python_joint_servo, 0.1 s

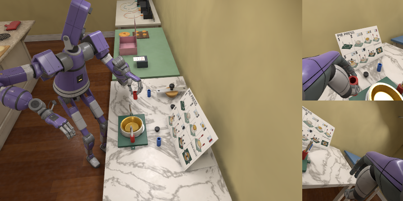R joints 60 106 -55 130 29 -21 70, 452 -357 1068, 42 6 -91, 90 12 42, 40, tips 15 20 124, 21 74 126, 4 74 125, -13 74 121. L joints 54 14 -20 132 5 -113 69, 497 111 1081, 32 -38 -86, -82 -58 -5, 20, tips 15 -28 124, 21 -62 126, 4 -64 125, -13 -56 122. Torso joints 469. Base. Camera 1238 -618 1920, -48 58 -66, 77 63 -1
right.servo_j([1.048, 1.846, -0.957, 2.272, 0.498, -0.365, 1.217])
right.gripper.move(0.040)
right.move_thumb(0.015, 0.020, 0.124)
right.move_index(0.021, 0.074, 0.126)
right.move_middle(0.004, 0.074, 0.125)
right.move_ring(-0.013, 0.074, 0.121)
left.servo_j([0.940, 0.240, -0.355, 2.312, 0.091, -1.979, 1.209])
left.gripper.move(0.020)
left.move_thumb(0.015, -0.028, 0.124)
left.move_index(0.021, -0.062, 0.126)
left.move_middle(0.004, -0.064, 0.125)
left.move_ring(-0.013, -0.056, 0.122)
torso.move(0.469)
base.move(0.000, 0.000, 0.000)

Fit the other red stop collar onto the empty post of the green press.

right.servo_j([1.049, 1.846, -0.956, 2.272, 0.499, -0.365, 1.217])
right.move_thumb(0.015, 0.019, 0.124)
right.move_index(0.021, 0.073, 0.126)
left.servo_j([1.015, 0.337, -0.498, 2.368, 0.220, -2.014, 1.393])
left.gripper.move(0.005)
left.move_thumb(0.017, -0.039, 0.121)
left.move_index(0.021, -0.054, 0.123)
left.move_middle(0.004, -0.062, 0.124)
